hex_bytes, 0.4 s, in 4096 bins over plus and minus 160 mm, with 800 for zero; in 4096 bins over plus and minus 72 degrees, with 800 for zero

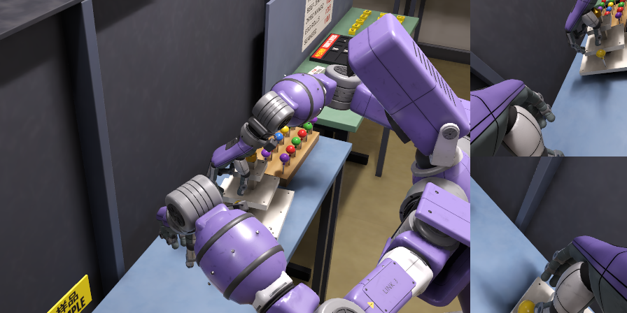R 1 823 1094, 8 100 -5, -99 8 10, 31, tips 15 24 124, 24 69 125, 7 70 125, -10 40 66. L -84 764 824, 0 100 0, 40 0 -91, 42, tips 15 -18 124, 24 -75 126, 6 -75 126, -10 -41 66. Camera 980, 1 55 83, 100 -2 0

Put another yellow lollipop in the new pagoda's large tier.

4F6A8876A7EB7E87A6BD37FE8257F98008008007F47F07FA8008008008008008008008008008F9800800800800800800800800800800800800
